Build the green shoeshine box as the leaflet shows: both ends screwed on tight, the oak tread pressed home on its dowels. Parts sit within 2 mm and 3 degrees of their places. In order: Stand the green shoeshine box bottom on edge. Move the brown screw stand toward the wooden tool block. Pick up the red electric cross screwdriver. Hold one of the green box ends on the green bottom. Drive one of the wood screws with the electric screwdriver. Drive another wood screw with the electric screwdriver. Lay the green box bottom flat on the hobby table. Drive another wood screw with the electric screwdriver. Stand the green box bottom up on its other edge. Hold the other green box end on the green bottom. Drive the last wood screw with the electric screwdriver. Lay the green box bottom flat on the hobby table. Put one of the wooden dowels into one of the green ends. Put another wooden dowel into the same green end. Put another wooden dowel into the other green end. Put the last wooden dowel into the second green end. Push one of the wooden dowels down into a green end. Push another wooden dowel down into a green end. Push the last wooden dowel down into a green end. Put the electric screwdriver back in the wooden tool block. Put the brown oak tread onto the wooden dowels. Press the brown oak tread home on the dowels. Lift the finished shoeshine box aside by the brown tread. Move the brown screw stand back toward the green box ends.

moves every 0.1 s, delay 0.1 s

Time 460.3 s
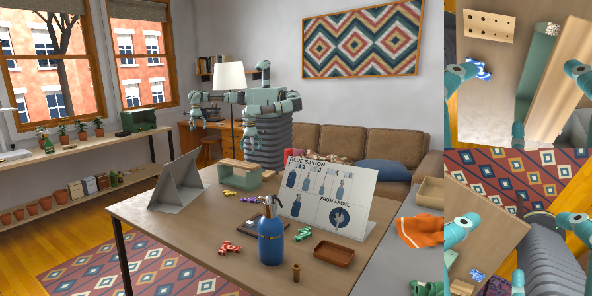C515 R445603795499600498562502579100t500442647i551529646m449529646e445551863 L542626690500600499515499401110t500567647i553469647m448470647e611563694

L533552509500460500500t500496500i494504500m505503500
L533560509500460500500t500484500i478513499m522513499
L532561509501461500500t500499500i502499500m498499500
L527555508501466500500
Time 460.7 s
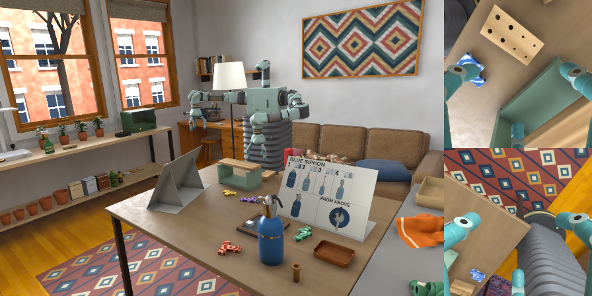C515 R445603795499600498562502579100t500442647i551529646m449529646e445551863 L553642694500600499558499419088t500557647i543475647m457475647e621576695

L521544505500474500500m487493499
L513528503500484500500i505497499
hold
hold
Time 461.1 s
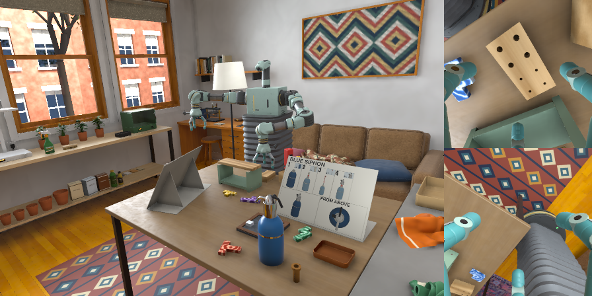C515 R445603795499600498562502579100t500442647i551529646m449529646e445551863 L559655696500600499578499437111t500564647i555469647m446468647e626584697

hold
hold
L499506499
L500512499
L500520499
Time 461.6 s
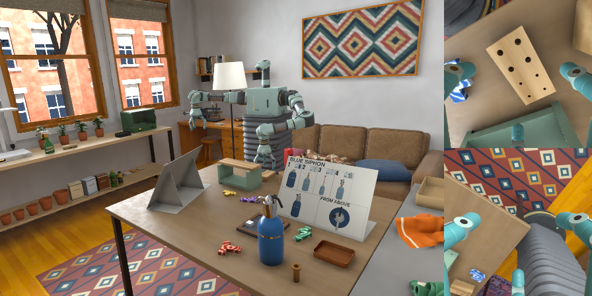C515 R445603795499600498562502579100t500442647i551529646m449529646e445551863 L560656697500600499579499439112t500564647i555468647m445468646e626585697

L500525499501499500500
L500529499
L500529499
L500526499
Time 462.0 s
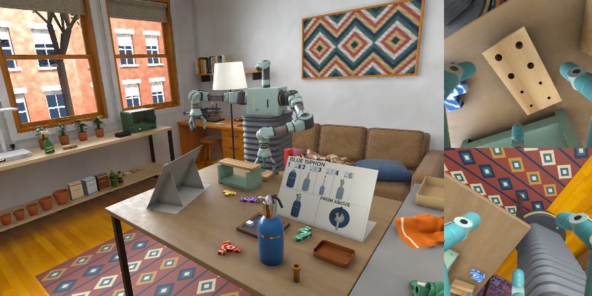C515 R445603795499600498562502579100t500442647i551529646m449529646e445551863 L560664697500600500580500440112t500564647i555468647m445468646e626590699

L500521499500499501500
L500514499
hold
L500504499500500500500
